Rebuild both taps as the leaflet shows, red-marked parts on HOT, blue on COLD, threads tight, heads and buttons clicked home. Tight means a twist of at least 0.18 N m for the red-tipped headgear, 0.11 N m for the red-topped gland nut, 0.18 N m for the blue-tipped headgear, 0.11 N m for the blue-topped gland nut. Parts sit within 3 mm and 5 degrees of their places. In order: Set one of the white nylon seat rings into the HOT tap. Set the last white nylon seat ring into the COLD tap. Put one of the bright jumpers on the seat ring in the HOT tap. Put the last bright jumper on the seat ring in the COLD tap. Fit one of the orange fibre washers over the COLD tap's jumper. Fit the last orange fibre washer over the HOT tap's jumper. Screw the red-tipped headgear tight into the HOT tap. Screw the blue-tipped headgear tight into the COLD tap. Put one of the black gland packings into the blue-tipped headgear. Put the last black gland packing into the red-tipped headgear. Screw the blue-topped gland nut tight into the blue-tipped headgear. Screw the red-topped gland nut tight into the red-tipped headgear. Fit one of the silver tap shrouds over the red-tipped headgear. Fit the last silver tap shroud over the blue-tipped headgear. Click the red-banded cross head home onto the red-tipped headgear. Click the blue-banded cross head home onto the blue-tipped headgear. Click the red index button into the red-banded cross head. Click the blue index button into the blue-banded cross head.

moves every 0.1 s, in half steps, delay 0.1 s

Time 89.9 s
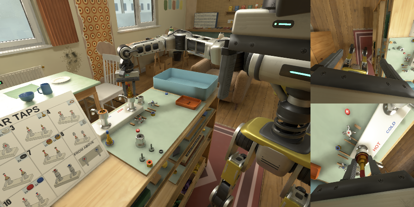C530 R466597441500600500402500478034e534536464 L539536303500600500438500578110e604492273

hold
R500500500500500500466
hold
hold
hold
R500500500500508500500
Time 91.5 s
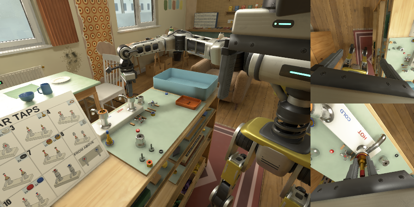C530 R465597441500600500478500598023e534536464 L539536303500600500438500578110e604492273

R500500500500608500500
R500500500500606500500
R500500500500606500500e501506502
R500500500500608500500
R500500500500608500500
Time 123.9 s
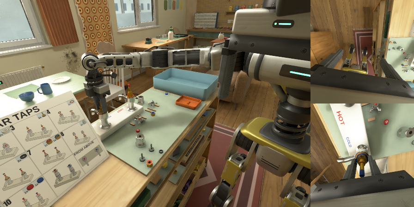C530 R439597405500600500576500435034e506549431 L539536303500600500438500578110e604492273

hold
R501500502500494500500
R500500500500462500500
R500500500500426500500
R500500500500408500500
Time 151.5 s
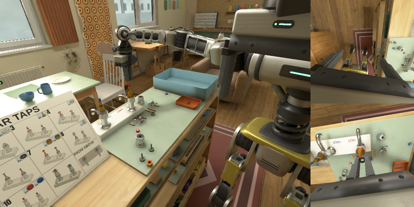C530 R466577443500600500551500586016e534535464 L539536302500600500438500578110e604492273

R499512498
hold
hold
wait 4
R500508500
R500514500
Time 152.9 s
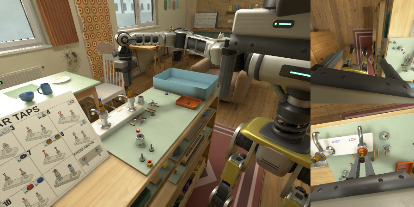C530 R466583441500600500551500586016e534534464 L539536303500600500438500578110e604492273

R500502500
hold
hold
R500514500
R500528500
R501532502
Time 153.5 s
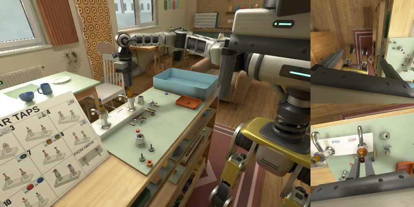C530 R466585441500600500551500586016e534534464 L539536303500600500438500578110e604492273

R501526502
R500518500
R500510500500500500510
R500506500500500500508
R500502500
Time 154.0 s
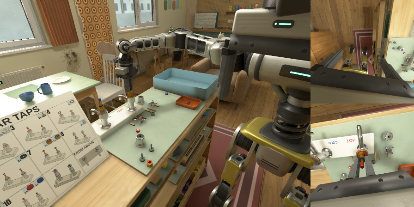C530 R466591441500600500551500586025e534534464 L539536303500600500438500578110e604492273

hold
hold
hold
R500478500
R502458499500496500500
R514448497500474500500
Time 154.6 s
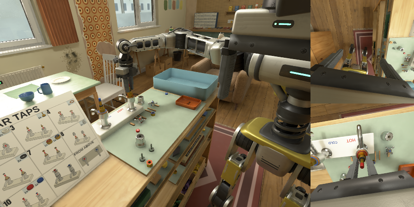C530 R466588441500600500551500586024e534534464 L539536303500600500438500578110e604492273

R528452496500448500500e520500512
R539480496500428500500
R543512494500418500510
R545534494500412500500
R547542493500412500500
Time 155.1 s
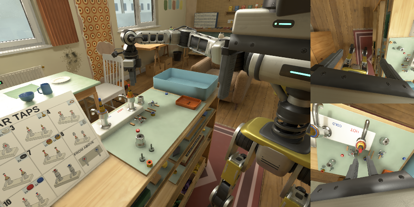C530 R473582440500600500504500600033e540533467 L539536303500600500438500578110e604492273

R547546495499412498500
R547548493499412498500
R545554494500412500500e530498510
R545560494500412500500e527500509
R545570494500414500500e522500507
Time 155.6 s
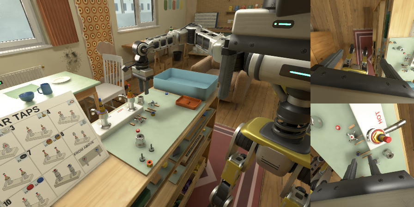C530 R487597438500600500424500565034e551530471 L539536302500600500438500578110e604492273

R541582495500422500500
R528584496500446500500
R516578498500470500500
R506558500
R500536500
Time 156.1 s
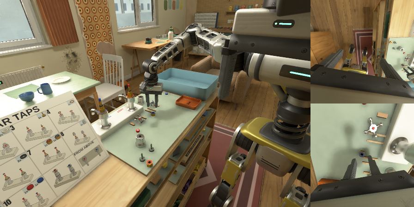C530 R495618437500600500402500519034e549530471 L539536303500600500438500578110e604493273

R500518500500500500500
R500508500
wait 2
R500500500
hold
R500502500
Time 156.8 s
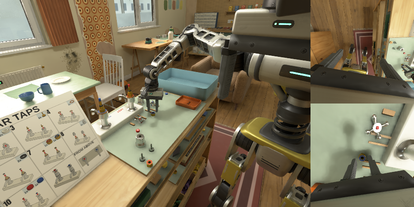C530 R495621437500600500402500519034e548530470 L539536303500600500438500578110e604493273

R500514500
R501526502
R501528502
R500520500
R500512500
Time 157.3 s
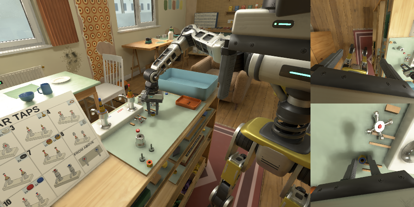C530 R495626438500600500402500519034e546531469 L539536303500600500438500578110e604493273

R500508500
hold
hold
R500500500500500500466
hold
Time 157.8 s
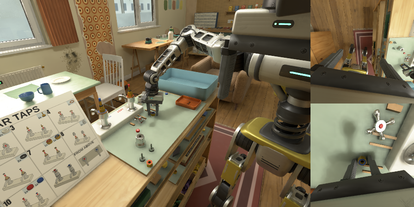C530 R495627438500600500402500519021e545532469 L539536303500600500438500578110e604493273

hold
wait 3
R500478500e516502507
R500454500
R499428498
R495410498499498498500
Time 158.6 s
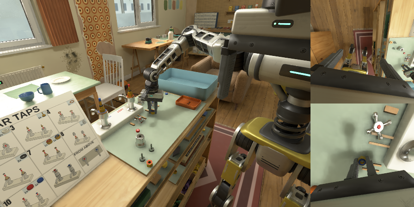C530 R495621438500600500402500519021e550530471 L539536303500600500438500578110e604492273

R481402490499490498500
R467406481500482500500
R447420469500472500500
R429436461500462500500e436526479
R418450454500456500500e423536472
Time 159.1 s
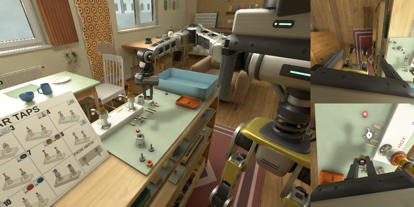C530 R486597433500600500400500503021e545532469 L539536303500600500438500578110e604492273

R415460451500456500500
R415464451500454500500
R413464452501454502500
R413462452501454502500
R415464451501454502500
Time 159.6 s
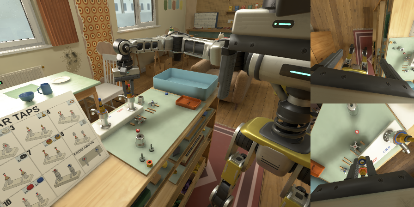C530 R465587421500600500406500465021e526539459 L539536303500600500438500578110e604492273

R412464450501454502500
R415466451501456502500
R426476458501460502500
R440486467501468502500
R463500482501480502500
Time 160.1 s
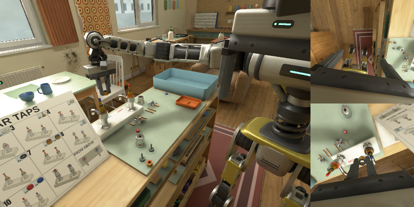C530 R442578407501600499430500429021e505542431 L539536302500600500438500578110e604492273

R483510494
R494510500501498502500
hold
hold
hold
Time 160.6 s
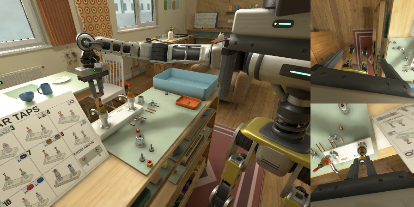C530 R439579405500600500435500424021e504542429 L539536303500600500438500578110e604492273

hold
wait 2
R500510500
R501520502
R501526502
R500528500
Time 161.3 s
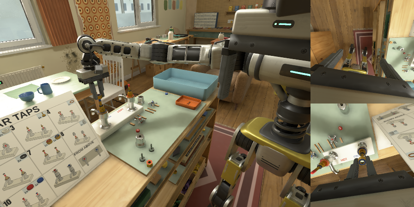C530 R439583405500600500435500424021e505543430 L539536303500600500438500578110e604492273

R500524500
R500516500
R500506500
R500502500
hold
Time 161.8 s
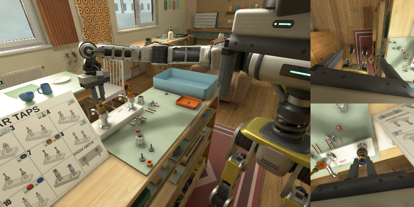C530 R439586405500600500435500424021e505545430 L539536303500600500438500578110e604492273

hold
R500514500
R500528500
R500528500
R500518500500508500500
R500508500500544500500
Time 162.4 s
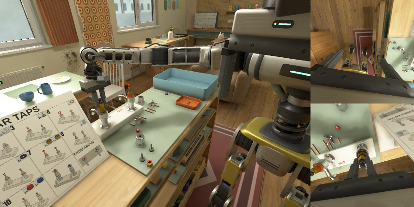C530 R439591405500600500433500426021e505546431 L539536303500600500438500578110e604492273

R500502500500584500500
R500502500500604500500
R500502500500608500500
R500502500500608500500
R500502500500608500500
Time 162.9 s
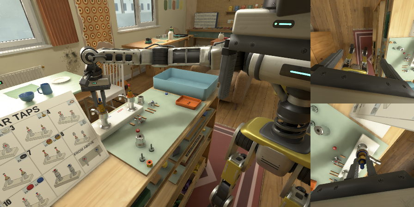C530 R439591405500600500400500505021e505547431 L539536302500600500438500578110e604492273

R500502500500608500500
R500502500500608500500
R500502500500608500500
R500502500500608500500
R500502500500608500500
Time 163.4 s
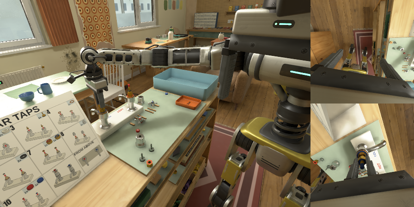C530 R439591405500600500450500587021e505548430 L539536302500600500438500578110e604492273

R500502500500608500500
R500502500500606500500
R498502501500606500500
R498502501500608500500
R498502501500608500500
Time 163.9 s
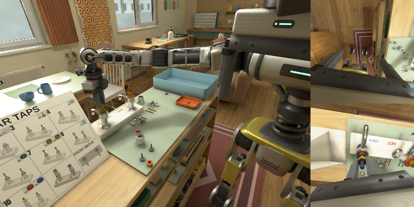C530 R439592405500600500545500589021e505549430 L539536302500600500438500578110e604492273

R498502501500608500500
R498502501500608500500
R499502503500608500500
R501500502500608500500
R501500502500608500500
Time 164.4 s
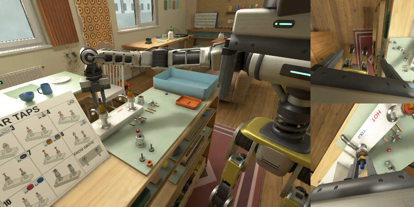C530 R439592405500600500599500511021e505550429 L539536302500600500438500578110e604492273

R501500502500608500500
R501500502500608500500
R501500502500602500500
R501500502500564500500
R501500502500524500500
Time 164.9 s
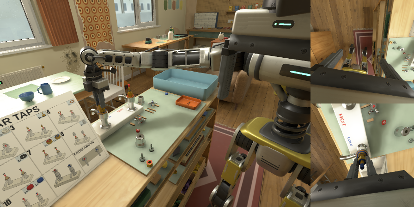C530 R439592405500600500572500431021e505550429 L539536302500600500438500578110e604492273

hold
hold
R501500502500498500511
hold
hold
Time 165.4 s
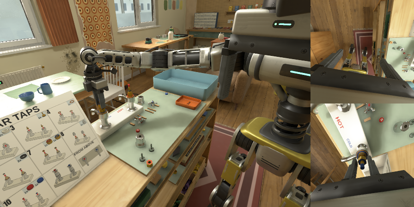C530 R439592406500600500571500430032e505550429 L539536303500600500438500578110e604492273

hold
R499500498500492500500
R500500500500456500500
R500500500500416500500
R500500500500396500500
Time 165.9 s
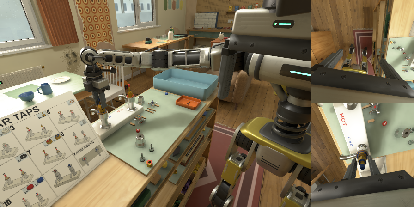C530 R439592405500600500590500455032e505550429 L539536303500600500438500578110e604492273

R500500500500390500500
R500500500500390500500
R500500500500392500500
R500500500500392500500
R500500500501390502500
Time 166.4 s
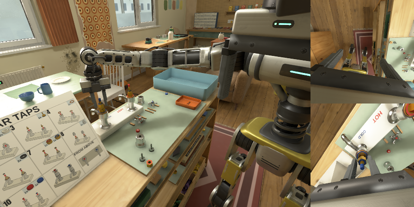C530 R439592405501600500590499543032e505549429 L539536303500600500438500578110e604492273

R500500500500390500500
R500500500500392500500
R499500498500392500500
R500500500500390500500
R500500500500390500500
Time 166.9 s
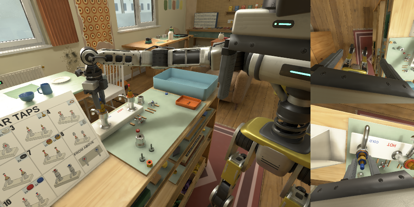C530 R439592405500600500502500600032e505548430 L539536303500600500438500578110e604492273

R500500500500392500500
R500498500500392500500
R500498500500390500500
R500500500500390500500
R500502500499392498500
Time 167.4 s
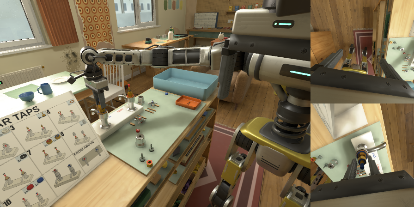C530 R439592405500600500416500555032e505548431 L539536303500600500438500578110e604492273

R500500500499392498500
R500500500500390500500
R500500500500390500500
R500500500500392500500
R499500498500392500500
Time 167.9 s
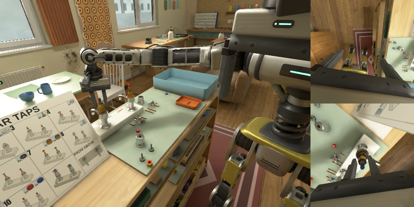C530 R439592405500600500409500459032e505547431 L539536303500600500438500578110e604492273

R500500500500390500500
R500500500500390500500
R501500502500398500500
R500500500500436500500
hold
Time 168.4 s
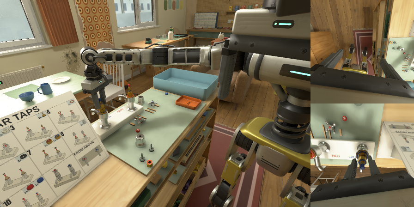C530 R439592405500600500473500404032e506546431 L539536303500600500438500578110e604492273

R500500500
R500500500500500500468
hold
hold
hold
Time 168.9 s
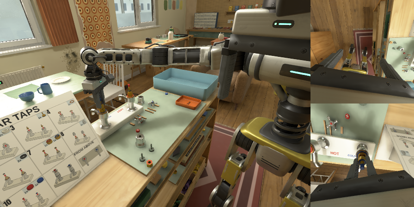C530 R439592405500600500475500403021e506546431 L539536303500600500438500578110e604492273

R500500500500508500500
R500500500500544500500
R500500500500584500500
R500500500500606500500
R500500500500610500500
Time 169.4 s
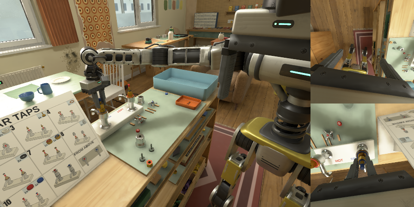C530 R439592405500600500438500422021e505547431 L539536303500600500438500578110e604492273

R500500500500608500500
R500500500500608500500
R500500500500610500500
R500500500500610500500
R500500500500608500500
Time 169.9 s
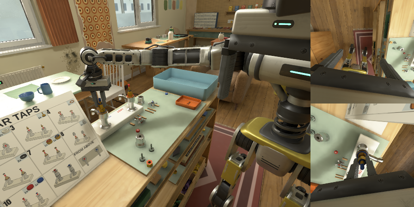C530 R439592405500600500402500521021e505548430 L539536303500600500438500578110e604492273

R500500500500608500500
R500500500500610500500
R500500500500610500500
R500500500500610500500
R500500500500608500500
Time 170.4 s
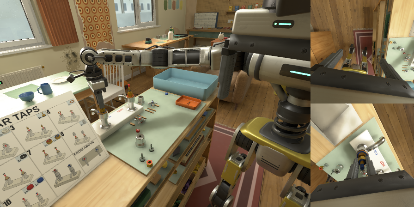C530 R439592405500600500456500590021e505548430 L539536303500600500438500578110e604492273

R500500500500608500500
R500500500500610500500e501494504
R500500500500610500500
R500500500500608500500
R500500500500608500500
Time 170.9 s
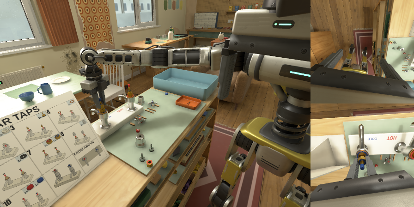C530 R439592405500600500560500580021e505548430 L539536302500600500438500578110e604492273

R500500500500610500500
R500500500500610500500
R500500500500608500500
R500500500500608500500
R500500500500610500500
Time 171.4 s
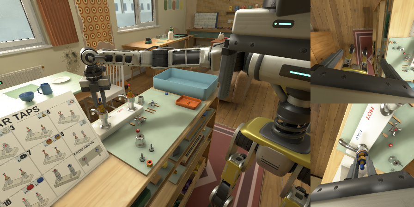C530 R439592405500600500600500502021e505549430 L539536303500600500438500578110e604492273

R500500500500610500500
R500500500500602500500
R500500500500564500500
R500500500500524500500
hold
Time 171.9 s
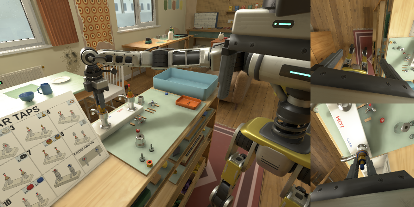C530 R439592405500600500571500430021e505550430 L539536303500600500438500578110e604492273

hold
R500500500500500500511
hold
hold
hold
R500500500500492500500
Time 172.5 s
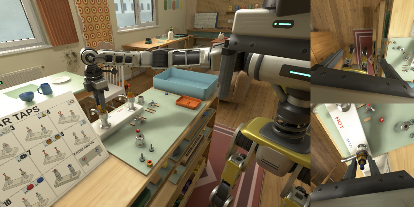C530 R439592405500600500571500430032e505550430 L539536303500600500438500578110e604492273

R500500500500454500500
R500500500500414500500
R501500502500396500500
R500500500500392500500
R500500500500392500500
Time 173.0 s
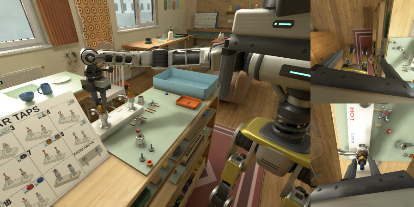C530 R439592405500600500599500484032e505549430 L539536303500600500438500578110e604492273

R500500500500392500500
R500500500500390500500
R500500500500390500500
R500500500500392500500
R500500500500392500500
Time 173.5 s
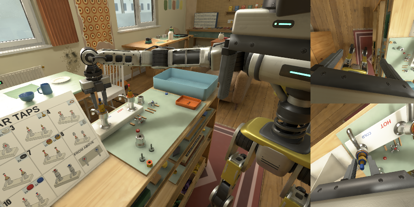C530 R439592405500600500566500575032e505548430 L539536303500600500438500578110e604492273

R500500500500390500500
R500500500500390500500
R500500500500392500500
R500500500500392500500
R500500500498390501500
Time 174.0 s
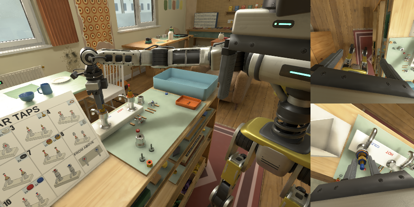C530 R439592405501600500482500598032e505548430 L539536303500600500438500578110e604492273

R500500500498390501500
R500500500500392500500
R500498500500392500500
R500500500500390500500
R500500500500390500500
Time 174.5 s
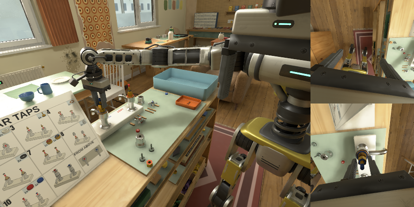C530 R439592405500600500404500528032e505547431 L539536302500600500438500578110e604492273

R500500500500392500500
R500500500500392500500
R500500500500390500500
R500500500500390500500
R500500500500392500500
